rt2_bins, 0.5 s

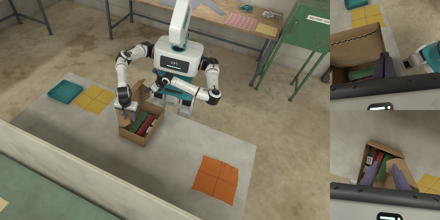R 579 -151 258, -15 3 -99, 7 -100 -4, 45. L 294 -145 236, -16 -59 -79, -97 26 0, 2. Base. Camera 1344 238 1327, -64 -14 -75, -30 95 7

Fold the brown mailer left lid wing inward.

0 129 135 123 125 131 112 165 129 136 124 112 130 127 255 128 128 128
